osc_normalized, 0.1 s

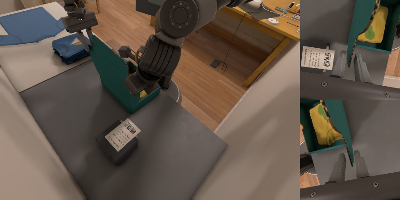R 493 -215 214, 15 30 -94, 90 -44 0, 20. L 619 49 214, -16 -31 -94, -90 44 1, 19. Base. Camera 916 169 625, -56 -13 -82, -36 93 10

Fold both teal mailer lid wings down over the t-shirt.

[0.005, 0.002, -0.004, 0.000, 0.000, 0.000, 0.70, -0.005, -0.001, -0.004, 0.000, 0.000, 0.000, 0.72, 0.000, 0.000, 0.000]
